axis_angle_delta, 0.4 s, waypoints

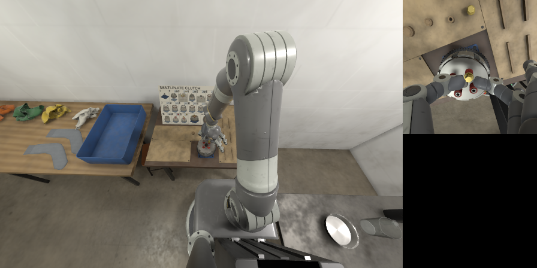R 455 116 110, 0 0 -100, -40 -92 -1, 13, tips 0 -20 159, 30 102 173, 0 16 161, -30 101 174. Camera 10 159 874, 55 1 -84, 3 -100 0

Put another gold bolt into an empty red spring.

position: 0.4 0.0 0.9; rotation: 0.00 0.00 1.00 1.0; gripper: 1.4; thumb: 0.0 0.0 -0.1; index: 0.0 2.1 -1.5; middle: 0.0 0.1 -0.1; ring: 0.0 2.2 -1.5
